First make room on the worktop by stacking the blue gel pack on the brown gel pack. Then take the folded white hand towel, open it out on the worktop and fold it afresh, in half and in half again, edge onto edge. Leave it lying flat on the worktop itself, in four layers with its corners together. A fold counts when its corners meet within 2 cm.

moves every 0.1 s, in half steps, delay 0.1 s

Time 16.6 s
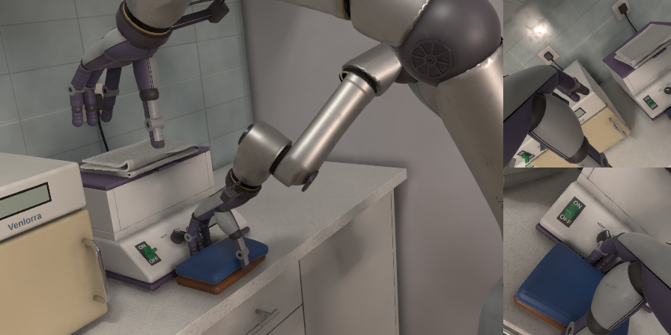C516 R471615497501600500419501558095t517493636i528606637m505604637r483605634 L451536441485598514573521434105t517512636i528385637m506384638r482384634

Ri501513497m500519498r499516497
Rt500501500i501513497m500520498r498516497
Ri501513497m500521498r498517496
hold
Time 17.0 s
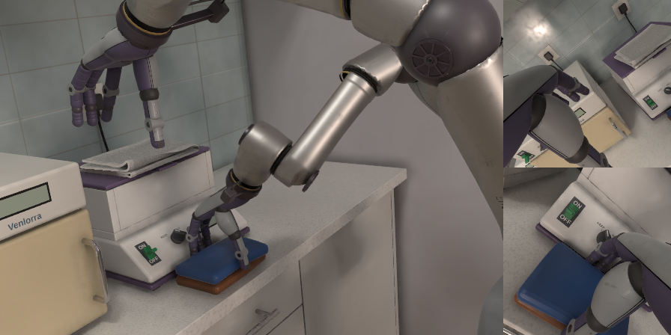C516 R471615497501600500419501558096t517494637i528607638m505605637r483606634 L451536441485598514573521434105t517512636i528385637m506384638r482384634

Rm500522498r498518496
Ri501513496m500522497
R488498512500498502500r498518496
R488496512501496504500m500523496
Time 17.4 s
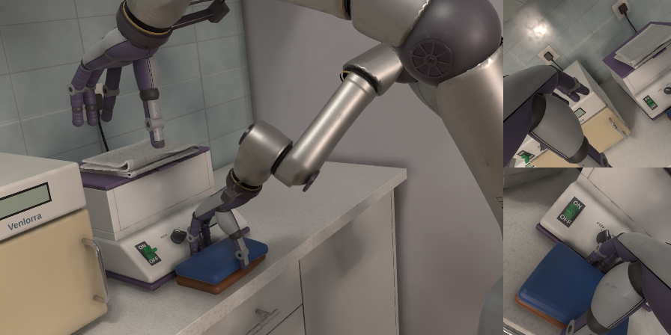C516 R471615497501600501419500559096t517494637i528608638m506606638r483607634 L451536441485598514573521434105t517512636i528385637m505384638r482384634

R488494512501496504500r498518496
R488494512503498504500
R490492512503498506500m500523495r498518495
R490490512503498506500
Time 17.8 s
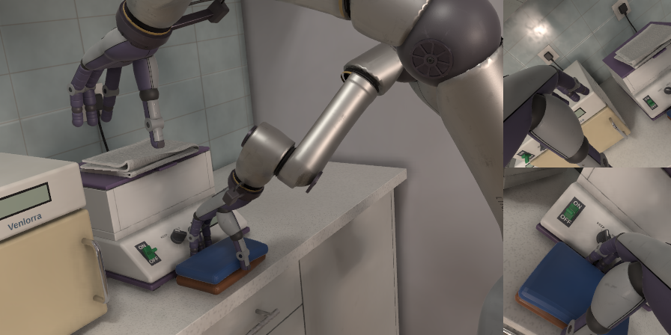C516 R472615497500600502419499559098t517494637i528610638m506608639r483609634 L451536441485598514573521434105t517512636i528385637m506384638r482384634

R490488512503498506500
R490488512505498505500i501510497
R489488510505498505500i501509497
R491488509503498508500i501508497
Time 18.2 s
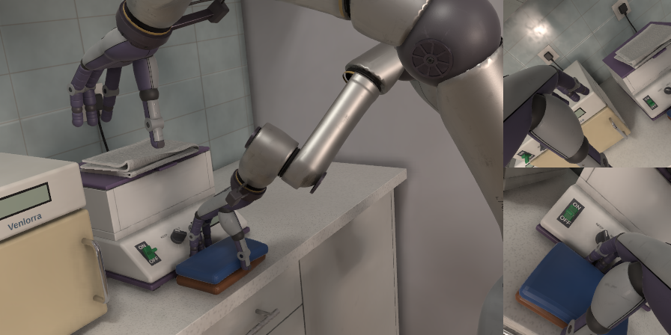C516 R472615497498600503419496558099t517495637i528611638m505610638r483611634 L451536441485598514573521434105t517512636i528385637m505384638r482384634

R491486509503498508500
R491486509505498507500i501506498r499514496
R493492507m500518496r499509497
R499502504502498502500i500497501r501494502
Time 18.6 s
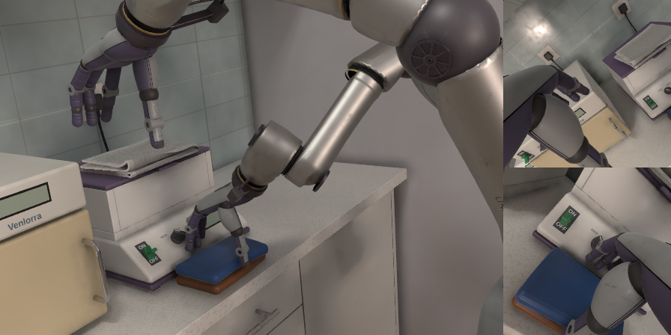C516 R471612497493600505419491558106t517494637i529617635m505616636r482624630 L451536441485598514573521434105t517512636i528385637m505384638r482384634

R500504502502498502500i499492503m500509498r501486504
R502500502500500502500m500506499r501487504
R502494500i499495501m500502500r501492502
R502490500m500497501
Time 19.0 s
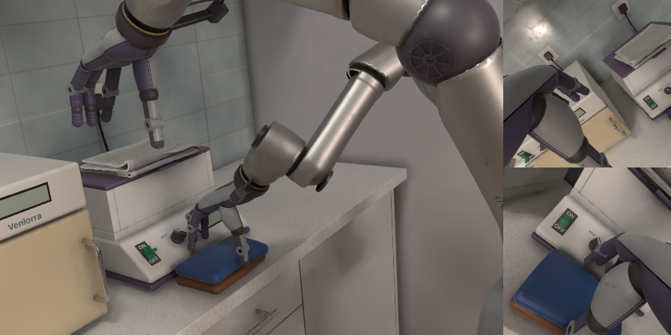C516 R471611498491599507419489557106t517494637i528610638m506624635r483611634 L451536441485598514573521434105t517512636i528385637m505384638r482384634

R502486498i500499500m500488502
R502484500m500487502r500499500
R502478498m500490502
R502466498m500495501
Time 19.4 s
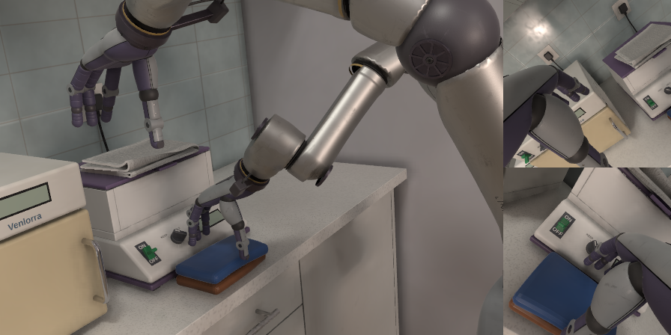C516 R472608497492599506419490557099t517494637i528608638m506612637r483609634 L451536441485598514573521434105t517512636i528385637m505384638r482384634

R505448495
R507442495m500499500
R506462497
R502490500
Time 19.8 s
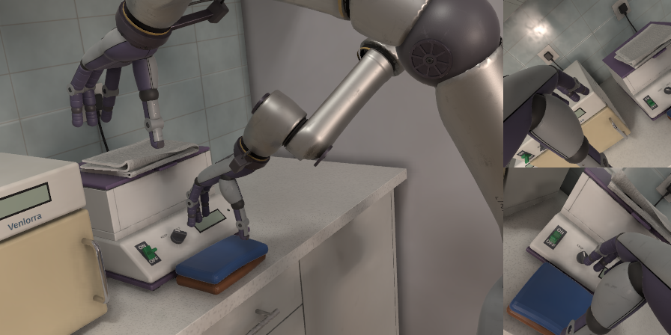C516 R473597497491599506419489557098t517494637i528608638m505609638r483609634 L451536441485598514573521434105t517512636i528385637m506384638r482384634

hold
hold
R496488499t500504500i500496500m500497500r500497500 Lt500497501i500503501m500503500r500503500
R491470497502498502500t500509500i499491500m500491500r501491500 Lt500492501i499509501m500509500r501509500
R485448496503496504500t500512500i499488500m500488500r501488500 Lt500488501i499511501m500512500r501512500
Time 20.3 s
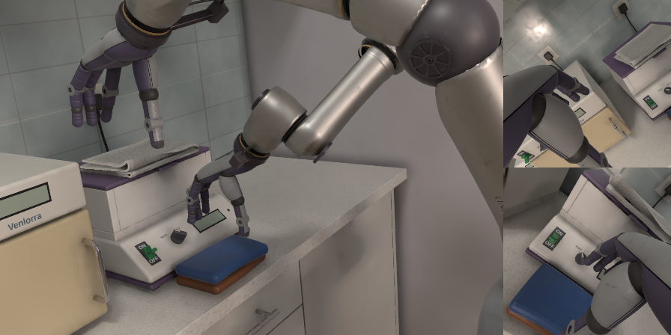C516 R472596496492599506419490557096t517495637i528607638m506608638r483608634 L451536441485598514573521434105t517512636i528386637m506385638r482385634

R479428497503496504500t500511500i499488500m500488500r501488500 Lt500488500i499511500m500512500r501512500
R475414496503496504500t500511500i499488500m500488500r501488500 Lt500490500i499509500m500512500r501512500
R473412494503496506500t500511500i499488500m500488500r501488500 Lt500489500i499509500m500512500r501512500
R467416499505496507500t500510500i499488500m500488500r501488500 L498502500500500502500t500488500i499509500m500512500r501512500
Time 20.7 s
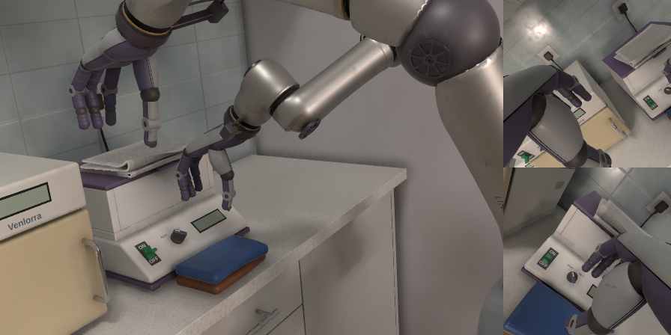C516 R468582496489599508417486555067t517509637i526592638m505593638r484593634 L451536441485598514573521434080t517497637i527400639m506400638r484400634

R460424504505494509500t500510500i499488500m500488500r501488500 L494502501503498504500t500489500i499509500m500512500r501512500
R445438514508494513500t500509500i499488500m500488500r501488500 L488504502505496505500t500490500i499509500m500512500r501512500
R433450524511494517500t500510500i499494500m500495500r500495500 L482506505507494507500t500491500i499510500m500510500r501510500
R427462529511492519500t500508500i500496500m500495500r500496500 L479510505507492509500t500491500i499511500m500505500r500505500
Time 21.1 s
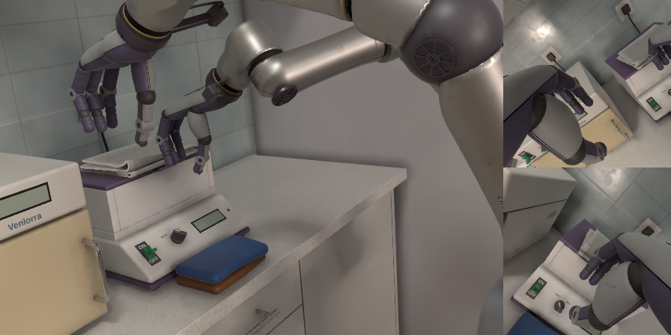C516 R459565497481598511416478551039t517522637i525576638m505578638r486578634 L449536441482597515573524436053t517483637i526411639m506416638r485415634

R426464531511492521500t500506499i500495499m500497499r500498500 L479510505508492511500t500498500i499507499m500503500r500503500
R428476533509494519500t500501500i500499500m500498500 L481508505507494509500t500497500i500504499
R436488530508494515500t500504499i500498499m500499499 L484506504505494507500t500496499i500505499m500503499
R451506523505496509500t501512497i500494498m500497499 L490502503t500498500i500501500m500501500
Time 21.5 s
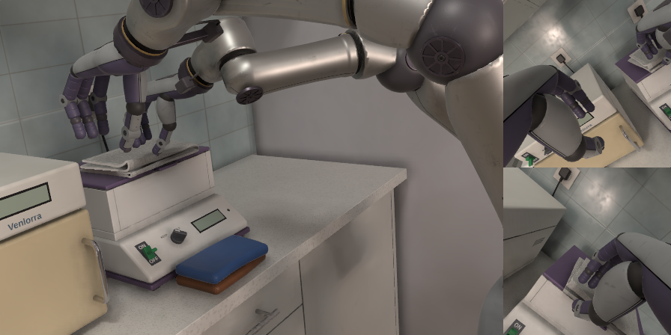C516 R442558503468593517418464544026t517530637i524571638m506573638r486574634 L444538442475595520574532441038t517477637i525422638m505422638r486421634

R464518517t500501500i500501500m500499500 L496500503502498502500
R476520514t499496501m500501501 Lm500499500
R487512508 L500500500
R494504503t500497501
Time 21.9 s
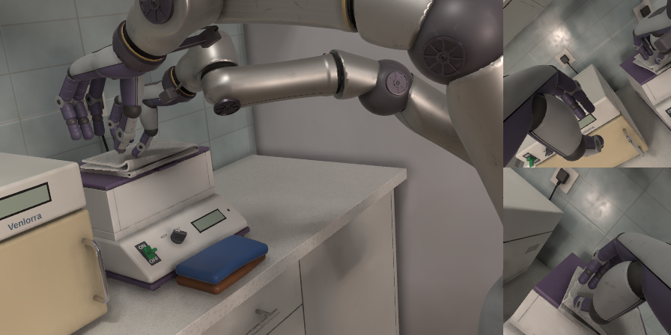C516 R434560508465592519418460542022t517533636i524571637m505572637r486574634 L443538443473594521575534443035t517475637i525423638m505423638r486422634

R498502500
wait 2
R500500500
hold
R500502500
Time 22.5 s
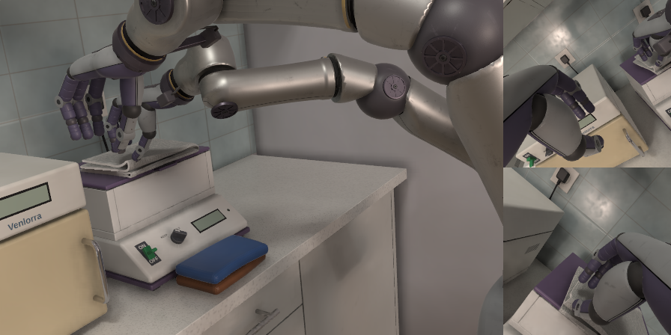C516 R433561508464591519418460541026t517530637i524572638m506573638r486574634 L443538443473594521575534443036t517475637i525423638m505422638r486422634

R500508500
R502516498
R502520498
R502520498
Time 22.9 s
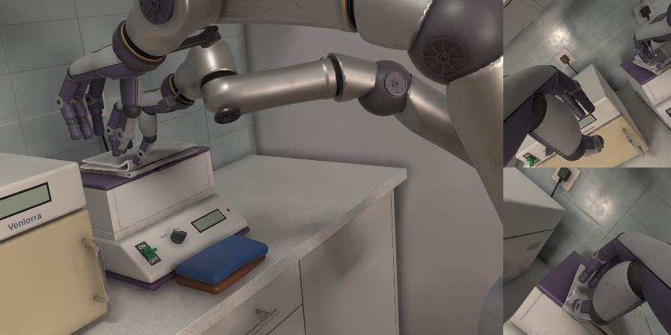C516 R434563508464591519418460541026t517530637i524572638m506573638r486574634 L443538443473594521575534443036t517475637i525423638m505422638r486422634

R502514498
hold
hold
Rt500504500i500498500m500497500r500497500
Rt500506500i500496500m500495500r500495500
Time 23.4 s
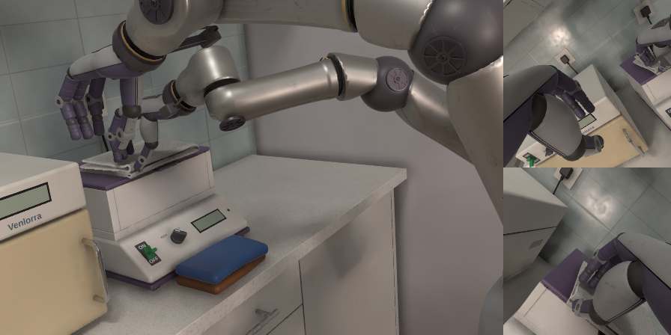C516 R434565507464591519418460542026t517530637i524572638m506573638r486574634 L443538443473594521575534443036t517475637i525423638m505422638r486422634

Rt500506500m500495500r500495500
Rt500505500i500496500m500495500r500495500
Rt500505500i500496500m500495500r500495500
Rt500505500i500496500m500495500r500495500
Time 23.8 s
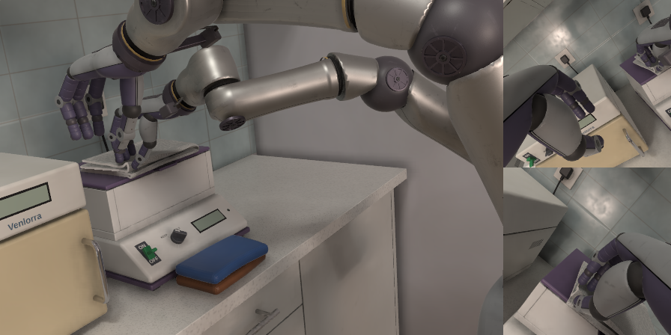C516 R434565507464591519418460542015t517536637i524568638m505567638r487568634 L443538443473594521575534443036t517475637i525423638m506422638r486422634

Rt500505500i500496500m500495500r500495500
Rt500505500i500496500m500495500r500495500
Rt500505500i500496500m500495500r500495500
Rt500506500i500496500m500494500r500495500
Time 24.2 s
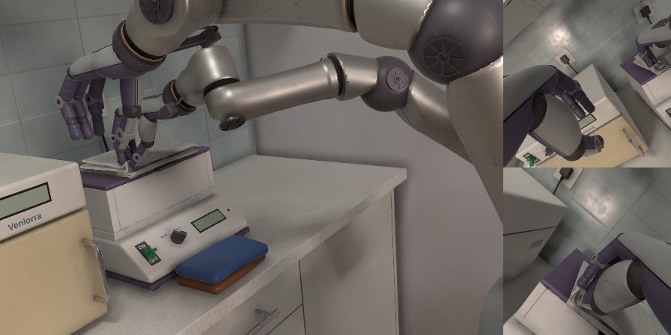C516 R434565507464592519418460542003t517542637i523563638m506561638r487561634 L443538443473594521575534443036t517475637i525423638m505422638r486422634

Rt500507499i500495500m500494499r500494500
Ri499494500m500493499r500494500
Rt500504498i499493499m500496498
Ri499492498m500497498
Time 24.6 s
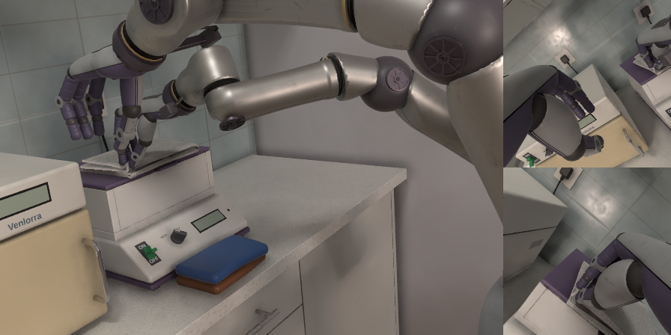C516 R434565507464592519418460542000t516543638i523560639m505558640r488554634 L443538443473594521575534443036t517475637i525423638m506422638r486422634

Rt501518495i499491497m500494497
Rt503529490i499486494m500491496
R500498502t504538484i498481491m500488494
R505490503
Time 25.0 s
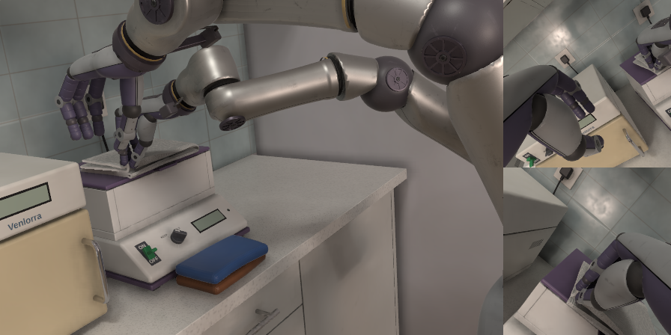C516 R434565507464591519418460542000t516543638i523558639m506557639r488552634 L443538443473594521575534443036t517475637i525423638m505422638r486422634

R509480505
R513464508
R514458510
R514462510
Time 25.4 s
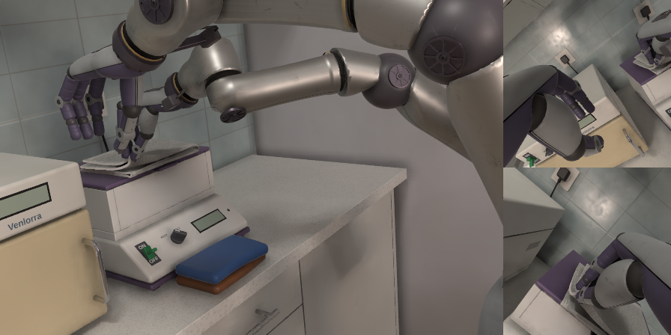C516 R435561508464591519418460541000t516544638i523558639m506557639r488552634 L443538443473594521575534443036t517475637i525423638m505422638r486422634

R509474507
R507484503
hold
hold
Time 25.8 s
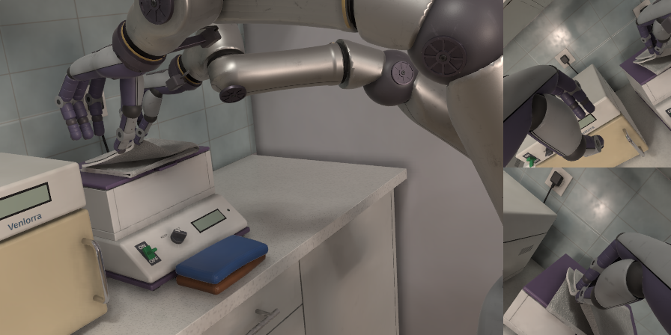C516 R438555510464591519418460542000t516544638i523558639m506557639r488552634 L443538443473594521575534443036t517475637i525423638m505422638r486422634

hold
R505490509500502502500 L497504507
R513478518500506502500 L490510518498500498500
R525460535500510502500 L485518533
R535448543500514502500 L478524544497500496500
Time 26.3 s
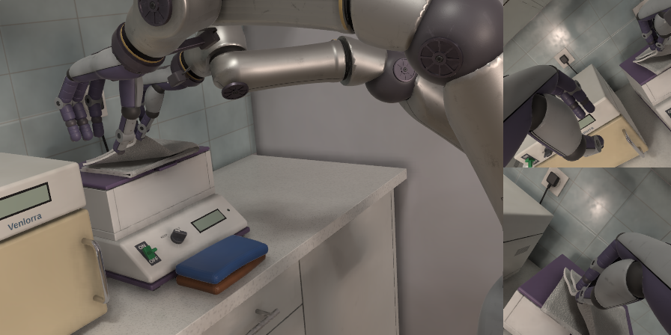C516 R439552512464591520420459543000t516544638i523558639m506557639r488552634 L442539445473594520575534443036t517475637i525423638m506422638r486422634

R542440552503518504500 L475524552497500496500
R543442556503520504500 L472528559497500496500
R547454558500524500500 L480528568498500498500
R547472556498526498500 L485526577498500498500
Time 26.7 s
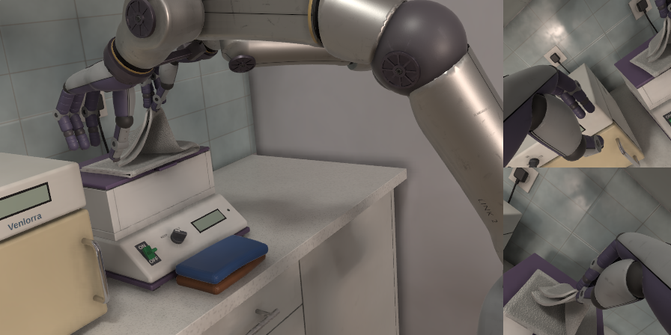C516 R447540523464590525427456552000t516544638i523558639m506557639r488552634 L437545456476595518576530442036t517475637i525423638m505422638r486422634

R549486557496528499500 L491526586
R549496559495530497500 L494526594
R549500555495530495500 L496524594
R548502553495530495500 L496524594
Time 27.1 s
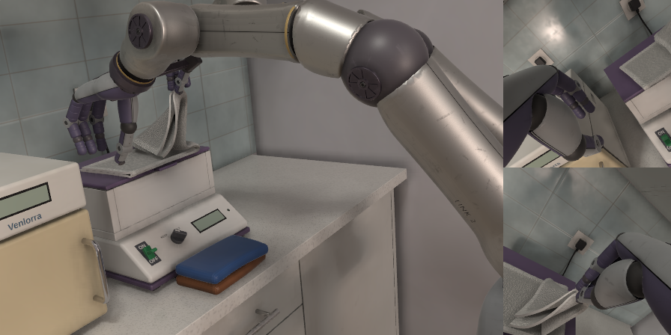C516 R458536536471591529439459567000t516544638i523558639m505557639r488552634 L435551474477596517576529442036t517475637i525423638m506422638r486422634

R546500552497530494500 L497524591
R539500547497526494500 L497526589
R527502532497518496500 L496528580
R515502516498510498500 L496528567
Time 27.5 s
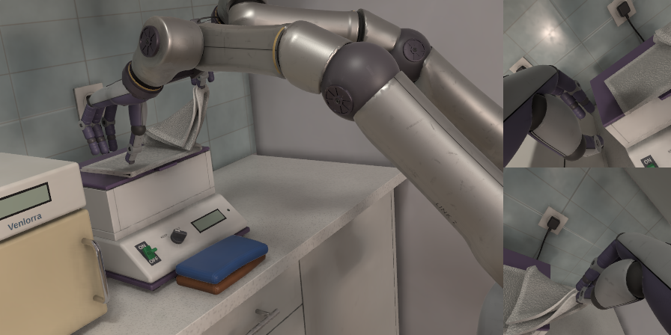C516 R468536547481593531453463580000t516544638i523558639m505557639r488552634 L434556494477596517576529442036t517475637i525423638m505422638r486422634

R507500507 L497528559
L499526551
L499518536
L500512524
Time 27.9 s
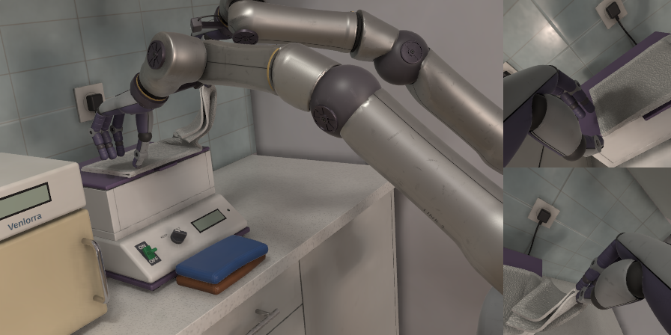C516 R470536549483593531456464583000t516544638i523558639m506557639r488552634 L434562507477596517576529442036t517475637i525423638m505422638r486422634

hold
L498500502
hold
hold
